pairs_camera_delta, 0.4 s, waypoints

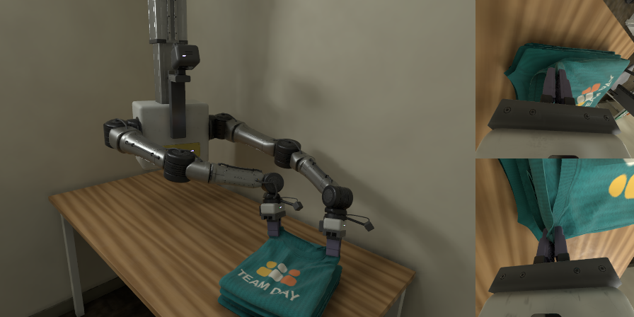R 129 257 1124, 6 100 -4, -50 0 -86, 6. L 302 295 1019, -11 99 -12, -47 -16 -87, 5. Base. Camera 690, 3 -96 -29

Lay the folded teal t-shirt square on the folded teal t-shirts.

R: position x=+2 y=+11 z=+8 rotation rx=-0.1 ry=-0.1 rz=+0.0 grip=-2 | L: position x=+1 y=+12 z=+7 rotation rx=+0.2 ry=-0.1 rz=+0.2 grip=-5 | base forward=+0 left=+0 turn_left=+0.0
